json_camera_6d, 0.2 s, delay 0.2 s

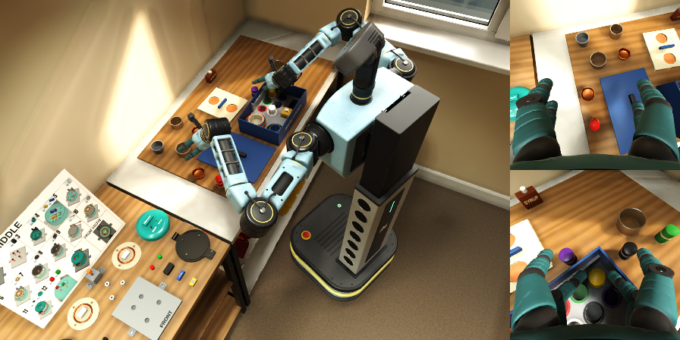R 64 -376 1741, -22 -12 97, 92 -36 17, 112, tips 19 -66 131, 19 66 131, -19 27 132, -19 -21 132. L -199 -97 1435, -38 12 92, 69 -63 37, 112, tips 19 66 131, 19 -66 131, -19 -66 131, -19 66 131. Base. Camera 1316, -7 -57 -82
{"right": {"position": [0.064, -0.376, 1.741], "rotation": [-0.330, -0.925, -0.189, 0.917, -0.361, 0.168], "gripper": 0.112, "thumb": [0.019, -0.066, 0.131], "index": [0.019, 0.066, 0.131], "middle": [-0.019, 0.027, 0.132], "ring": [-0.019, -0.021, 0.132]}, "left": {"position": [-0.199, -0.097, 1.435], "rotation": [-0.619, -0.769, -0.158, 0.685, -0.627, 0.370], "gripper": 0.112, "thumb": [0.019, 0.066, 0.131], "index": [0.019, -0.066, 0.131], "middle": [-0.019, -0.066, 0.131], "ring": [-0.019, 0.066, 0.131]}, "base": [0.000, 0.000, 0.000]}

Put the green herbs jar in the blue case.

{"right": {"position": [0.075, -0.426, 1.706], "rotation": [-0.392, -0.893, -0.223, 0.872, -0.438, 0.220], "gripper": 0.112, "thumb": [0.019, -0.065, 0.131], "index": [0.019, 0.066, 0.131], "middle": [-0.019, 0.027, 0.131], "ring": [-0.019, -0.021, 0.131]}, "left": {"position": [-0.199, -0.097, 1.435], "rotation": [-0.619, -0.769, -0.158, 0.685, -0.627, 0.371], "gripper": 0.112, "thumb": [0.019, 0.066, 0.131], "index": [0.019, -0.066, 0.131], "middle": [-0.019, -0.066, 0.131], "ring": [-0.019, 0.066, 0.131]}, "base": [0.000, 0.000, 0.000]}
